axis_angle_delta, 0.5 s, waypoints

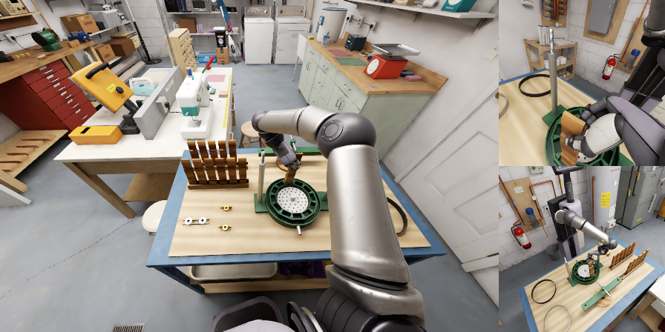R 495 -307 1049, 9 -59 -81, -99 0 -12, 5, tips 13 19 105, 17 37 97, 4 37 96, -8 34 55. Base. Head -16 47. Camera 128 -24 1500, 65 -18 -73, -27 -96 0

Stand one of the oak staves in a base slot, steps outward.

position: 0.2 0.0 -0.4; rotation: -0.49 0.02 -0.87 7.2; gripper: 0.0; thumb: -0.2 1.3 -0.3; index: 0.0 -0.1 0.0; middle: 0.0 -0.5 -0.3; ring: 0.0 0.0 0.0
